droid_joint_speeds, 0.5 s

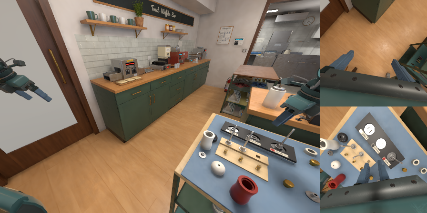R joints 122 55 -118 78 -70 81 -13, 543 -371 1045, 17 10 -98, 53 -85 1, 24. L joints 143 72 -140 45 -69 82 -30, 444 695 1084, 39 0 -92, 3 -100 1, 110. Torso joints 359. Base. Camera 118 19 1311, 84 18 -51, 21 -98 0

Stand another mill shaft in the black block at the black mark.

[-0.02, -0.04, 0.04, 0.39, -0.06, -0.12, 0.38, 0.78, 0.00, 0.00, 0.00, 0.00, 0.00, 0.00, 0.00, 0.00, 0.000, 0.000, 0.000, 0.000]
